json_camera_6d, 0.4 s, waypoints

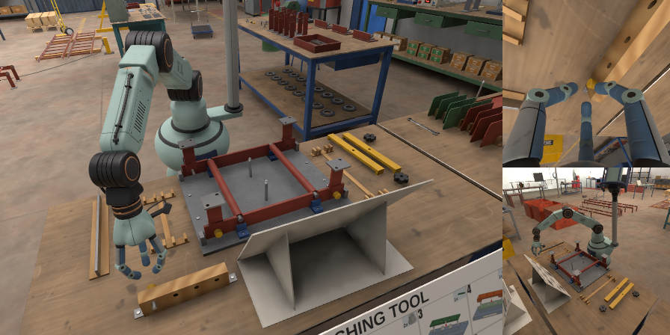R -248 235 696, 11 92 38, 34 32 -89, 30, tips 0 -23 147, 20 12 147, -20 12 147. Base. Camera 676, -4 -81 -58
{"arm": {"position": [-0.248, 0.235, 0.696], "rotation": [0.936, -0.224, 0.273, 0.335, 0.322, -0.885], "gripper": 0.030, "thumb": [0.000, -0.023, 0.147], "index": [0.020, 0.012, 0.147], "middle": [-0.020, 0.012, 0.147]}, "base": [0.000, 0.000, 0.000]}

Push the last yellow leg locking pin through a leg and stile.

{"arm": {"position": [-0.242, 0.278, 0.713], "rotation": [0.925, -0.245, 0.291, 0.357, 0.297, -0.886], "gripper": 0.031, "thumb": [0.000, -0.023, 0.147], "index": [0.020, 0.012, 0.146], "middle": [-0.021, 0.012, 0.146]}, "base": [0.000, 0.000, 0.000]}
